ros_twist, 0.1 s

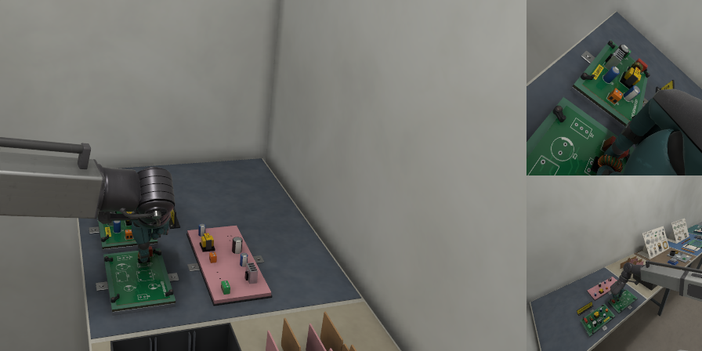R 681 210 43, 1 -1 -100, 5 100 -1, 0, tips 15 38 121, 16 57 121, 7 33 70, -8 28 64, -17 31 56. Base. Camera 565 -830 758, 29 84 -45, 95 -29 8

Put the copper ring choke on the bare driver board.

twist: {linear: {x: -0.001, y: 0.001, z: -0.023}, angular: {x: 0.00, y: 0.00, z: 0.00}}
gripper: {position: 0.000}
thumb: {thumb_x: 0.000, thumb_y: 0.000, thumb_z: 0.000}
index: {index_x: 0.000, index_y: 0.000, index_z: 0.000}
middle: {middle_x: 0.000, middle_y: 0.000, middle_z: 0.000}
ring: {ring_x: 0.000, ring_y: 0.000, ring_z: 0.000}
little: {little_x: 0.000, little_y: 0.000, little_z: 0.000}
cmd_vel: {linear: {x: 0.000, y: 0.000}, angular: {z: 0.00}}
